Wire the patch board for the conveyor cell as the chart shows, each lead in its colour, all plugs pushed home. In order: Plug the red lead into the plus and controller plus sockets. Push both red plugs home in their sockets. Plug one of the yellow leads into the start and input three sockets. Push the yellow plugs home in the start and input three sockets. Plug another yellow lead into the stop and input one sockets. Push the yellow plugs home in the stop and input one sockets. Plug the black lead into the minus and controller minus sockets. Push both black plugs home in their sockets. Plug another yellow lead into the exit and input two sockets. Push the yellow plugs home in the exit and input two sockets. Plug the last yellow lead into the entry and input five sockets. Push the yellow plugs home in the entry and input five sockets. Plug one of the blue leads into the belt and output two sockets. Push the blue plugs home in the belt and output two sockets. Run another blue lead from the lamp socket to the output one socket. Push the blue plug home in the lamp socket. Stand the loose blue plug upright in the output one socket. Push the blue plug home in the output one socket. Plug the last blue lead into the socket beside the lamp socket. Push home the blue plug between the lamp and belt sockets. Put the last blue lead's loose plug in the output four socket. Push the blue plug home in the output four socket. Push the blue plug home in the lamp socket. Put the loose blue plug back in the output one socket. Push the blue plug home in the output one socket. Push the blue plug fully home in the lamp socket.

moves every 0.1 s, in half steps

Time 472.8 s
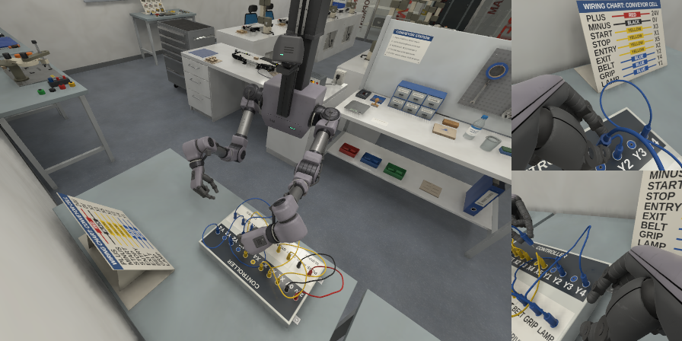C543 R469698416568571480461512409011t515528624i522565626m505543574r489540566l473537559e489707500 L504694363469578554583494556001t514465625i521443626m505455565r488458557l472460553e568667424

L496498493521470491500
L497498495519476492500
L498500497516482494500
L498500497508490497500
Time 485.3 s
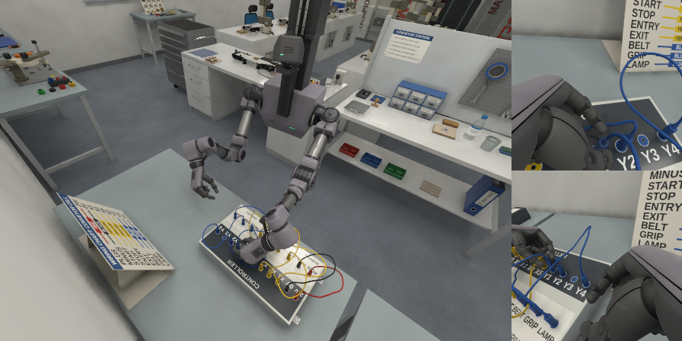C543 R469698416568571480461512409011t515528624i522565626m505543574r489540566l473537559e489707500 L501714364458571557565479573007t515470624i522438626m505456575r489460566l473462559e568680429

hold
L497502502t500496500i500505500
Li499505500
Lt500497500i499505500
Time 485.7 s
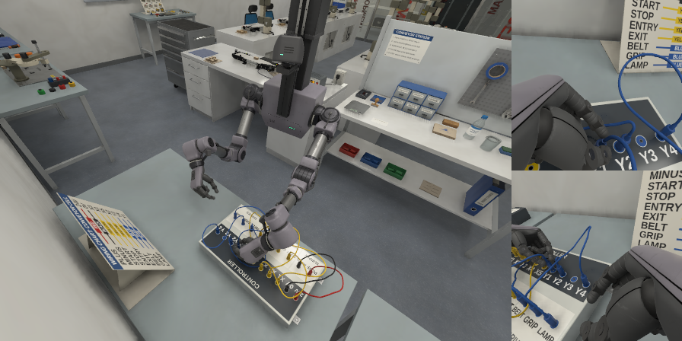C543 R469698416568571480461512409011t515528624i522565626m505543574r489540566l473537559e489707500 L500713364458571557565479573001t515466624i521443626m505456574r489460566l473462559e568681430

Lt500496500i500505500
Lt500496499i499506498m500500499
Lt501490497i499512495m500500497r500500498l500500498
Lt502484495i499517493r500500497
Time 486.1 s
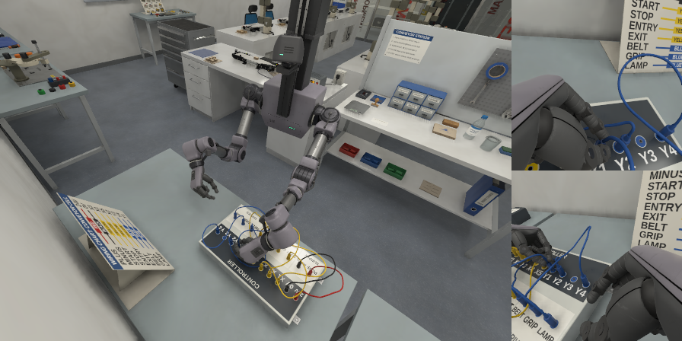C543 R469698416568571480461512409011t515528624i522565626m505543574r489540566l473537559e489707500 L500713365458571557565480573000t514464624i521448625m505456572r489460565l473462558e568681430

L501506502m500500497l500500497
L503512501m500500497r500500497
L504518499m500500497r500500497l500500498
L504522502t502485495m500500497l500500498
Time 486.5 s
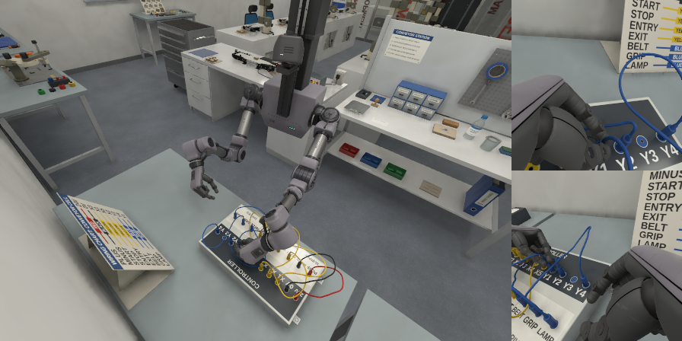C543 R469698416568571480461512409011t515528624i522565626m505543574r489540566l473537559e489707500 L500714364458570557565480573000t515464624i521450625m505456568r489460561l473462556e568680429

L504524507m500500497r500500497l500500498
L506526508
L506526508m500500497r500499497l500499498
L506522508
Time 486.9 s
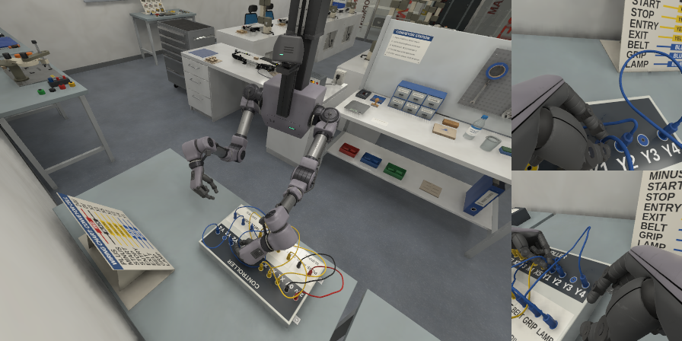C543 R469698416568571480461512409011t515528624i522565626m505543574r489540566l473537559e489707501 L500715364458571557565480573000t515464624i521450625m505456565r488459558l473462553e568681430

L504522507m500500497l500499498
L503522505m500499498r500499499
hold
L505520504r500499499l500499499
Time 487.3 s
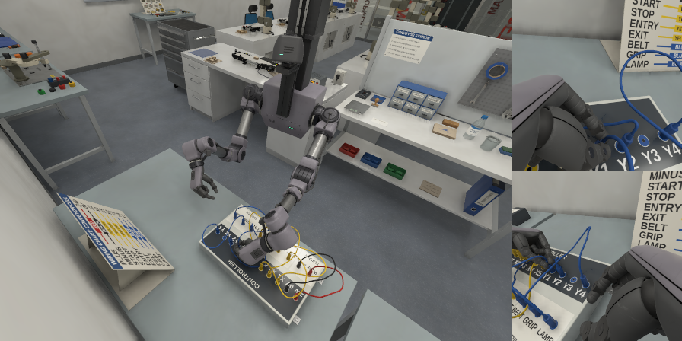C543 R469698416568571480461512409011t515528624i522565626m505543574r489540566l473537559e489707500 L500715364458571557565480573000t515464624i521450625m505454563r488458556l473461552e568681430

L508520504
L509520506
hold
L509520506
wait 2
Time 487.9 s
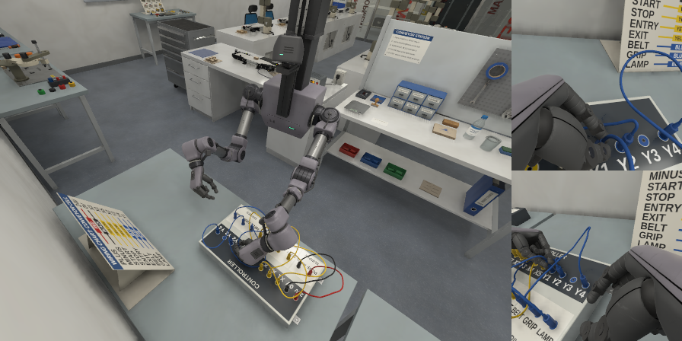C543 R469698416568571480461512409011t515528624i522565626m505543574r489540566l473537559e489707500 L500715364458571557565480573000t515464624i521450625m505454563r488458556l472460551e568681430

L509510506t501487496i499511495m500501501
L509500506t501495498i500501498m500501504r500501504l500501503
Lt500505500i501490500m500501506r500502508l500501506
L507500503t500510500i501487500m500502509r500501507l501502508
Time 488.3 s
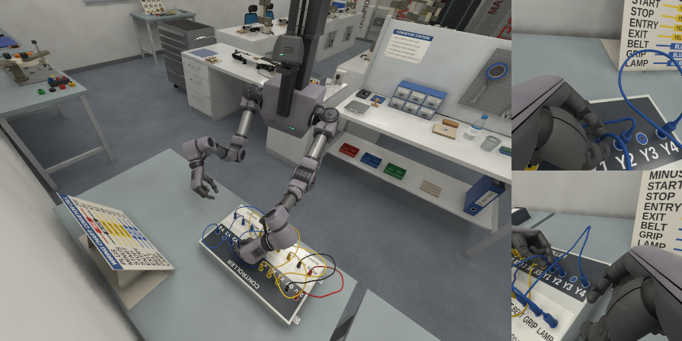C543 R469698416568571480461512409011t515528624i522565626m505543574r489540566l473537559e489707500 L500715365458571557565479573000t515464624i521444625m505455567r489459562l473461555e568682430

L504498499t500511501i501488500m500501509r500501506
L504496499t500506501m500501508
L505494497i500498500m500500506
L506490494r500500501
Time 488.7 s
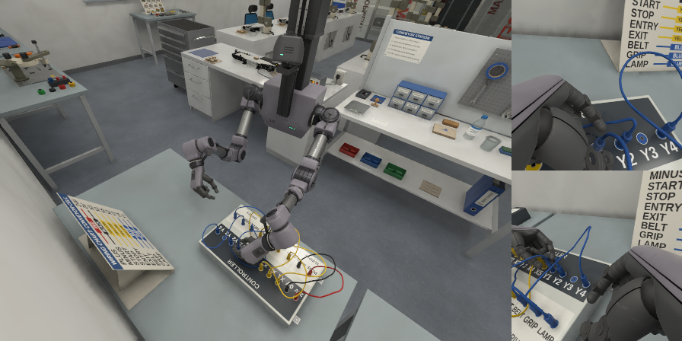C543 R469698416568571480461512409011t515528624i522565626m505543574r489540566l473537559e489707500 L501714365458571557565479573012t515473625i522434625m505457576r489460566l473462559e568681430

L506484491
L506482491
L507480488m500500499
L507476486m500500497
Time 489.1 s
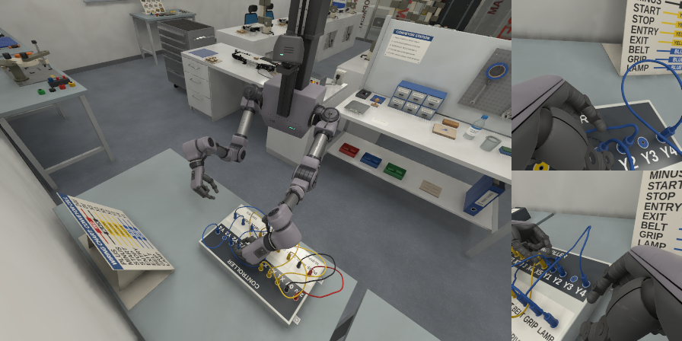C543 R469698416568571480461512409011t515528624i522565626m505543574r489540566l473537559e489707500 L502710362458571557565479573012t515473625i522434625m505456577r489460566l473462559e569678428

L507474486
L506474487m500500498
L504474488
L503478491
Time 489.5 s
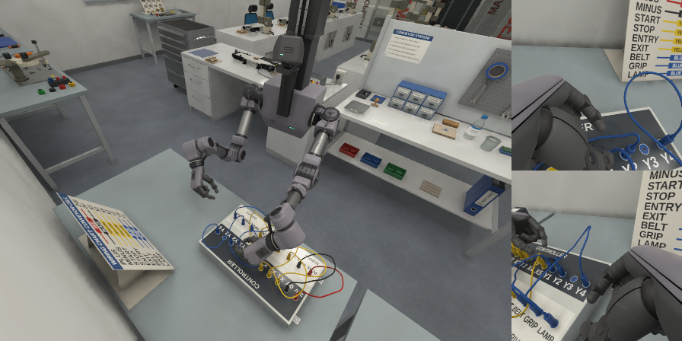C543 R469698416568571480461512409011t515528624i522565626m505543574r489540566l473537559e489707500 L504705360458571557565479573012t515472625i522434625m505456575r489460566l473462559e569672426

L501488494
hold
L500500500
hold
R502502499500498500500 L500496500
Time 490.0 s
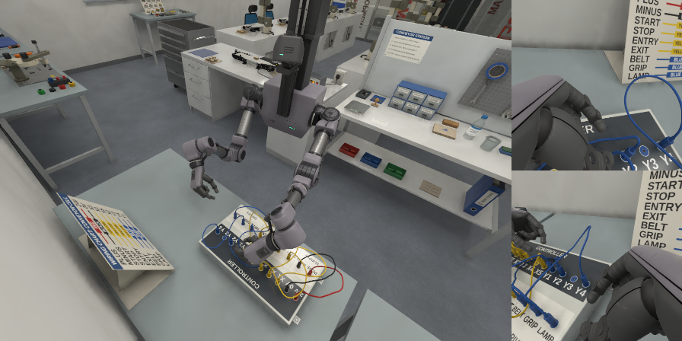C543 R469698416568571480461512409011t515528624i522565626m505543574r489540566l473537559e489707500 L504703359458571557565479573012t515472625i522434625m505456575r489460566l473462559e569670425

R507514496500492500500 L501476502
R513528491500486500500 L505448504
R524542482499480498500 L512418511495502503500
R533548473499474498500 L521400520492502506500
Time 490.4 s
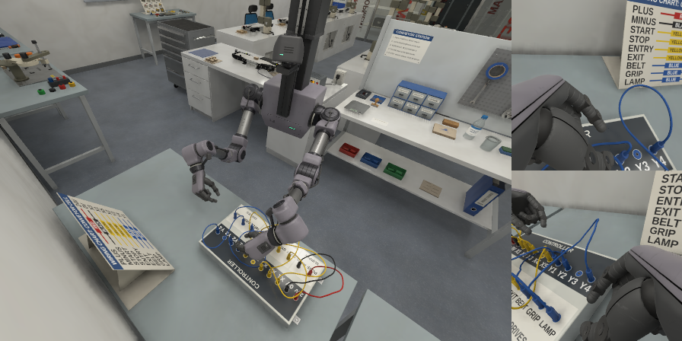C543 R472703415570571487469512406011t515528624i522565626m505543574r489540566l473537559e489707500 L505694360458571556565481573012t515472625i522434625m505456575r489460566l473462559e569672425

R538548467500470500500 L529394529488504508500
R540544463500470500500 L534394537488506508500
R542536462500472500500 L542402544489506509500
R542530465498474501500 L548406550488506511500
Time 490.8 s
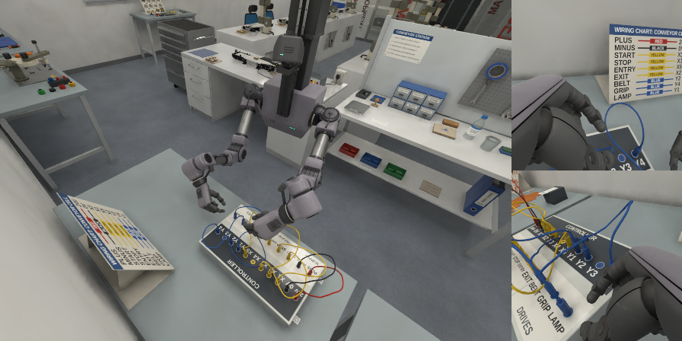C543 R479712409571570500488513402011t515528624i522565626m505543574r489540566l473537559e490702495 L510675366456573552568490573012t515472625i522434625m505456575r489460566l473462559e574678425

R546524472498482501500 L554412555488506511500
R544520480 L555420557489506509500
R540514488 L550436553493506507500
R530510494 L541456543494504506500
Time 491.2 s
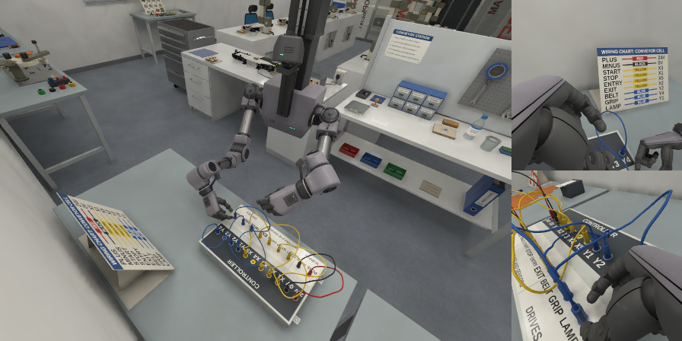C543 R488716404571570507498512401011t515528624i522565626m505543574r489540566l473537559e495699492 L521658377452575546570501572012t515472625i522434625m505456575r489460566l473462559e583682424

R521504498500500500500 L529472533
R513502501 L522482522497502502500
L512492511
hold
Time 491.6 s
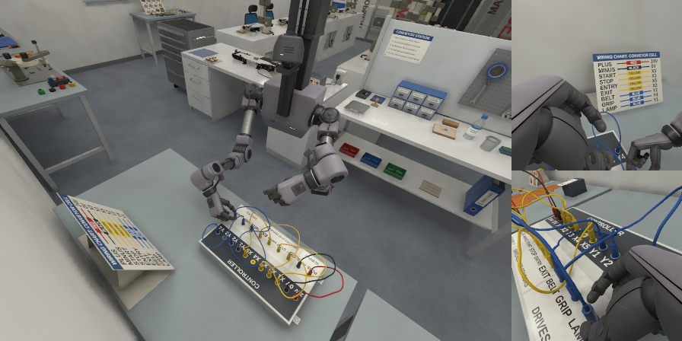C543 R492717403571570507498512401011t515528624i522565626m505543574r489540566l473537559e497700492 L527652383451575544571505570012t515472625i522434625m505456575r489460566l473462559e588683423

L500500500
hold
R502496499
R502484499
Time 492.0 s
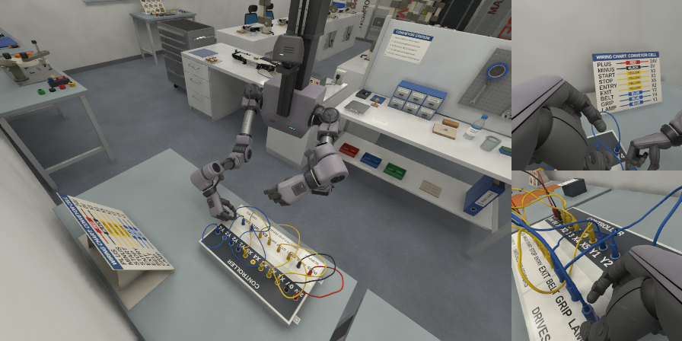C543 R492717403571570507498512401011t515528624i522565626m505543574r489540566l473537559e497700492 L527652383451575544571505570012t515472625i522434625m505456575r489460566l473462559e588683423

R503470501
R502476499
hold
R500500500
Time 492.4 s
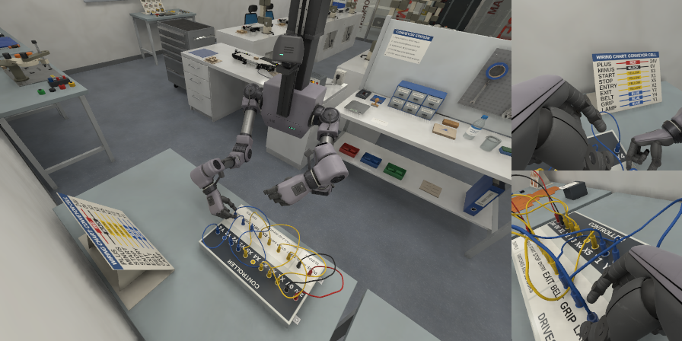C543 R493713403571570507498512401011t515528624i522565626m505543574r489540566l473537559e498699491 L527652383451575544571505570012t515472625i522434625m505456575r489460566l473462559e588683423

Rt500502500i500497500
Rt500505500i499493500
Rt500505500
Rt500505500i499493499
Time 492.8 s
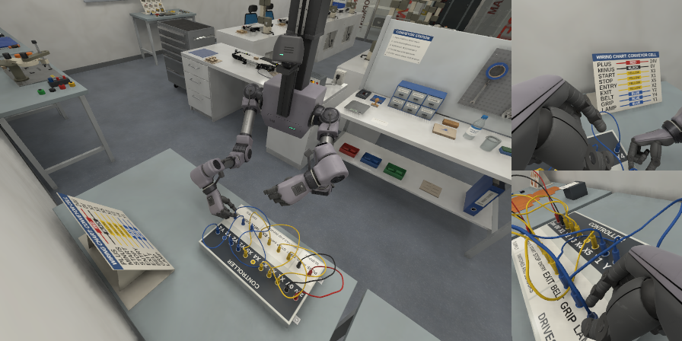C543 R492713403571570507498512401004t515532624i521559626m505543574r489540566l473537559e498699491 L527652383451575544571505570012t515472625i522434625m505456575r489460566l473462559e588683423

Rt500505500i499493499
Rt500505500i499494500
Rt500505500i499495500
Rt500502500i500498500
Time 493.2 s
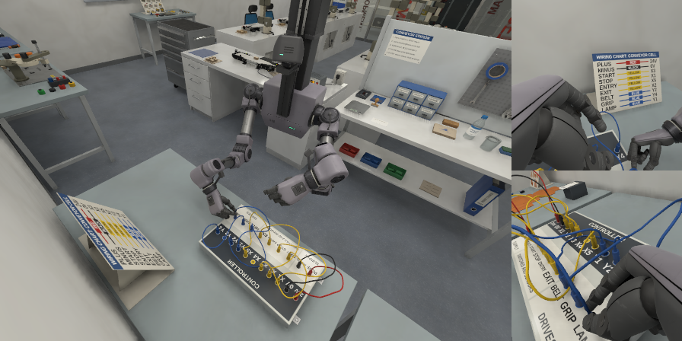C543 R492713403571570507498512401000t515536625i521553626m505543574r489540566l473537559e498699491 L527652383451575544571505570012t515472625i522434625m505456575r489460566l473462559e588683423

Rt501507498i500492497m500500499
Rt501513496i499486495m500500497r500500497l500500498
Rt502517494i499483493
R501506502m500500497r500500497l500500497
R501510502i499484493m500500497r500500497
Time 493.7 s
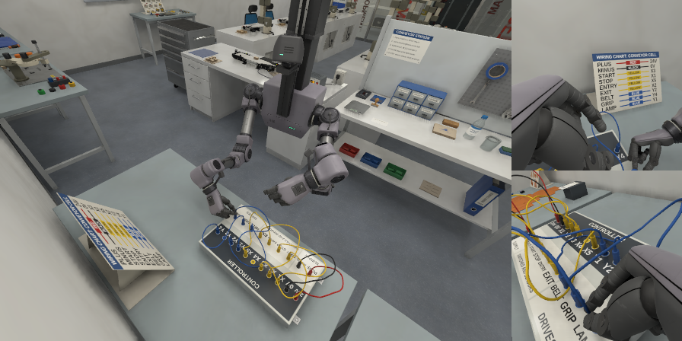C543 R492713403571570507498512401000t514537625i521551626m505543570r489540563l473537557e498699491 L527652383451575544571505570012t515472625i522434625m505456575r489460566l473462559e588683423

R502514503m500500497l500500498
R503518505m500500497r500500497l500500498
R502520506m500500497r500501497l500500498
R503518508
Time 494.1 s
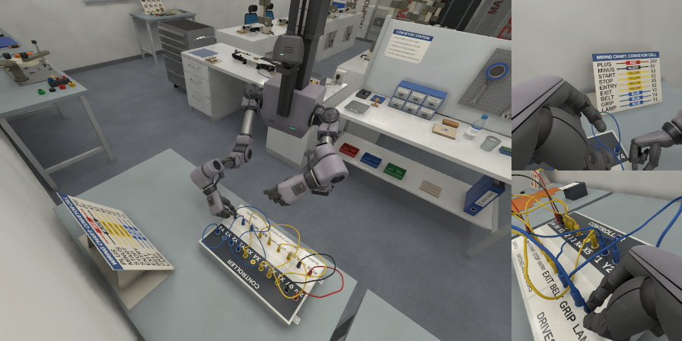C543 R493714403571570507498511401000t515537625i521551626m505543567r489540559l473537555e498700492 L527652383451575544571505570012t515472625i522434625m505456575r489460566l473462559e588683423

R504520507m500500497r500501497l500501498
hold
R505518504
R504516502m500501498r500501499l500501498
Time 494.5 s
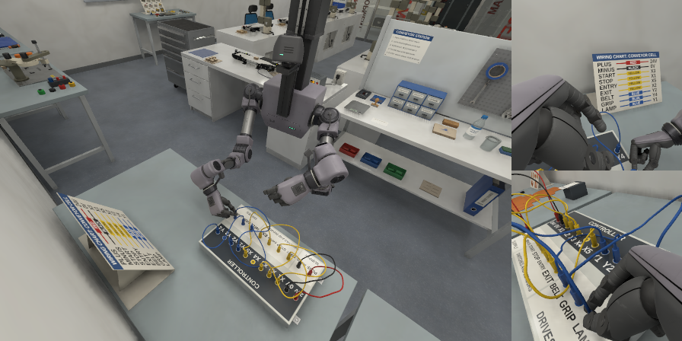C543 R493715403571570507498511401000t515537625i521552626m505543564r488541557l473538553e498700492 L527652383451575544571505570012t515472625i522434625m505456575r489460566l473462559e588683423

hold
R502516503
R501516504
R500516507m500501500r500501500l500501500
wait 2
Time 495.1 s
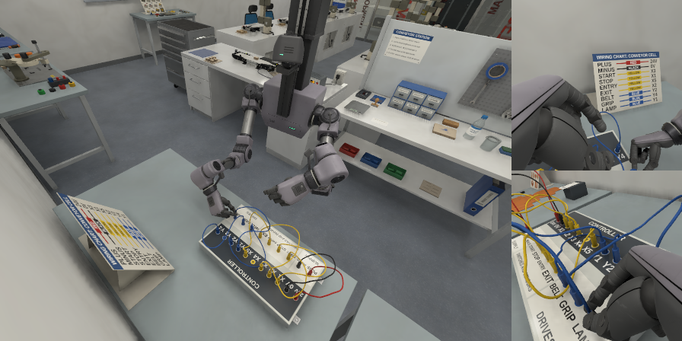C543 R493715403571570507498511401000t515537625i521552626m505545563r488543556l472540551e498700492 L527652383451575544571505570012t515472625i522434625m505456575r489460566l473462559e588683423

hold
R500508507t501514495i499487494m500499501
R500504507t501505498i500497498m500499505r500498504l500499503
R501504504t500494500i501509500m500500506r500497507l500499504
R499504503t500490500i501512499m500499508r500499506l501497506
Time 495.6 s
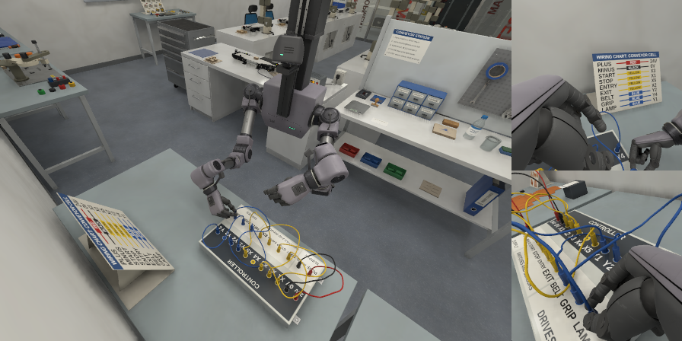C543 R493715404571570507498512401000t515536624i521557626m505545568r489541561l473539554e498700492 L527652383451575544571505570012t515472625i522434625m505456575r489460566l473462559e588683423

R497500502t500489500i501512499m500499507r500499506l500498506
R494496502t500494500
R485488503i500502500r500499503
R477480506i500499501m500500501
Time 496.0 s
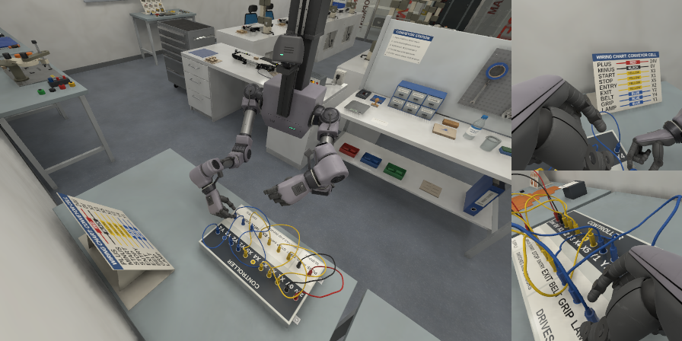C543 R491713404571570507498512401012t515527624i522566625m505543574r489540566l473537559e497700492 L527652383451575544571505570012t515472625i522434625m505456575r489460566l473462559e588683423

R463466513498504501500
R452454522497508502500
R441440535493512504500
R437430542492514503500
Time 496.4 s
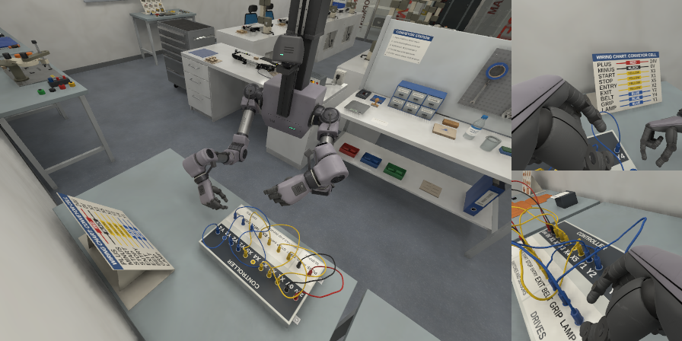C543 R482705408570572502493509401012t515527624i522565626m505543574r489540566l473537560e491700494 L527652383451575544571505570012t515472625i522434625m505456575r489460566l473462559e588683423

R435422546492514503500
R435422546494512502500
R435420546494510502500
R436420548494510502500
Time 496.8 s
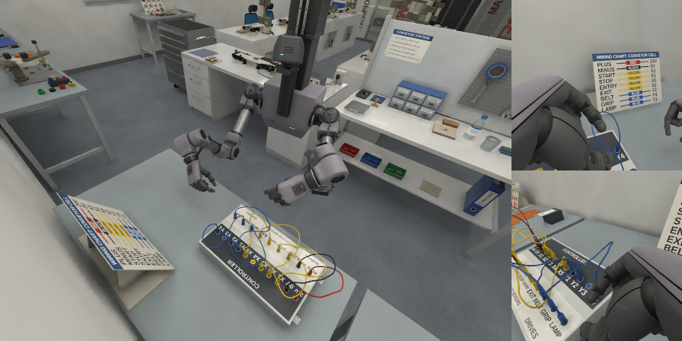C543 R467687419568573490483503402012t515527624i522565626m505543574r489540566l473537560e480700498 L527652383451575544571505570012t515472625i522434625m505456575r489460566l473462559e588683423

R437420547494510502500
R437418547494510502500
R438420544497510502500
R438418544497510502500
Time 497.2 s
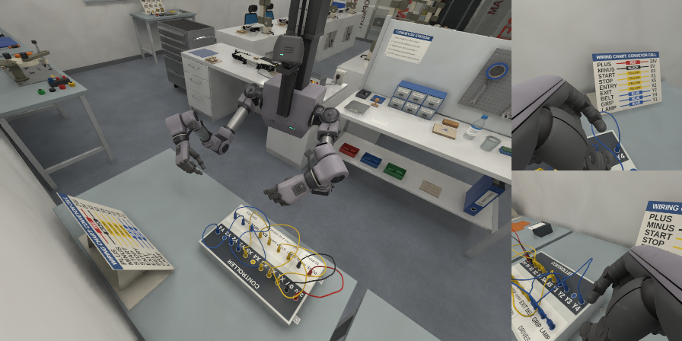C543 R454670428565574483475499403012t515527624i522565626m505543574r489540566l473537560e466695503 L527652383451575544571505570012t515472625i522434625m505456575r489460566l473462559e588683423

R438418544496508501500
R441420542494508502500
R448432534496508501500
R462448526496506501500
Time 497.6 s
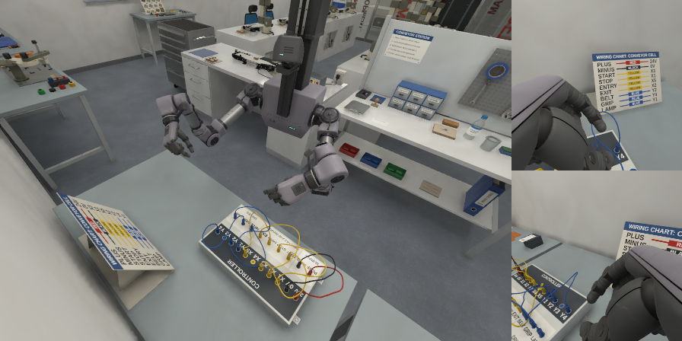C543 R444656435563574477470496405012t515527624i522565626m505543574r489540566l473537560e452686509 L527652383451575544571505570012t515472625i522434625m505456575r489460566l473462559e588683423

R479472512
hold
R500500500
hold
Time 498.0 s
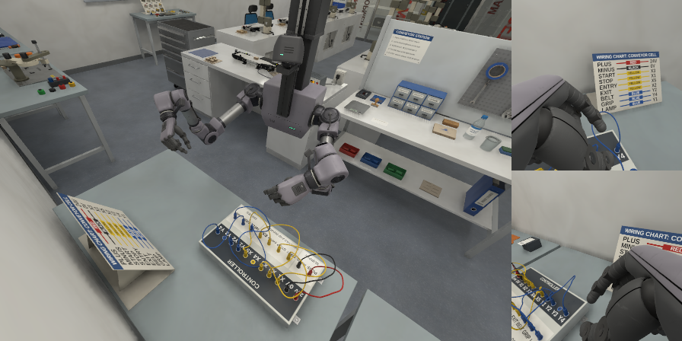C543 R441652436563574476469495405012t515527624i522565626m505543574r489540566l473537560e449684510 L527652383451575544571505570012t515472625i522434625m505456575r489460566l473462559e588683423

hold
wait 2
R499502498
hold
hold
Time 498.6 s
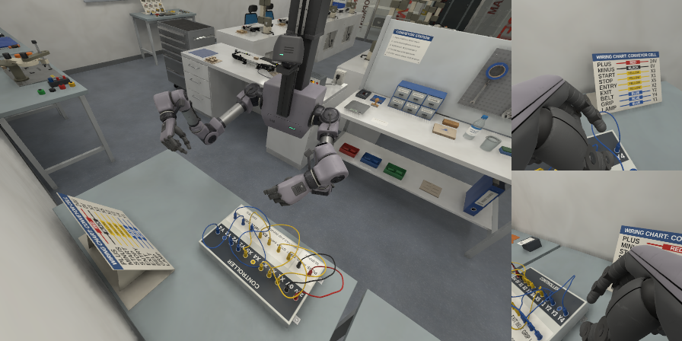C543 R441653436563574476469495405012t515527624i522565626m505543574r489540566l473537560e449684510 L527652383451575544571505570012t515472625i522434625m505456575r489460566l473462559e588683423

hold
hold
hold
hold
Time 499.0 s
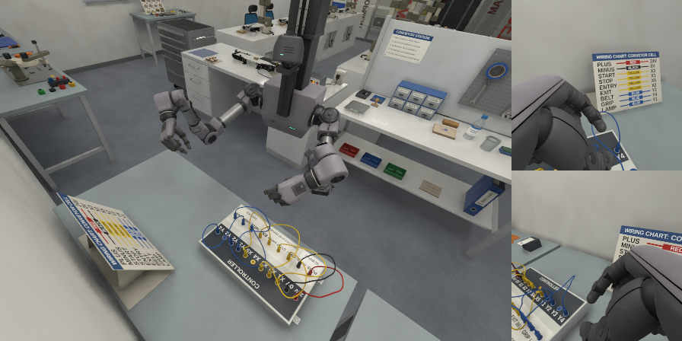C543 R441653436563574476469495405012t515527624i522565626m505543574r489540566l473537560e449684510 L527652383451575544571505570012t515472625i522434625m505456575r489460566l473462559e588683423

hold
hold
hold
hold
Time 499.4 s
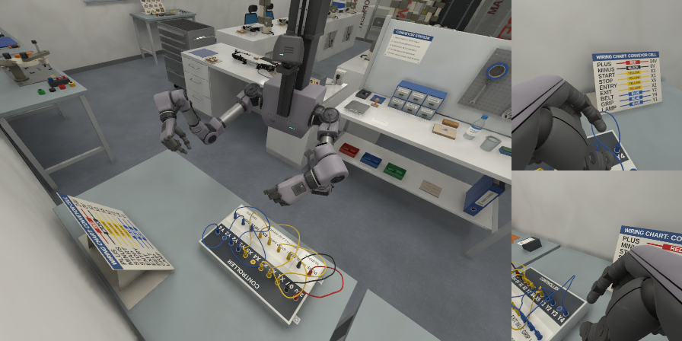C543 R441653436563574476469495405012t515527624i522565626m505543574r489540566l473537560e449684510 L527652383451575544571505570012t515472625i522434625m505456575r489460566l473462559e588683423

done
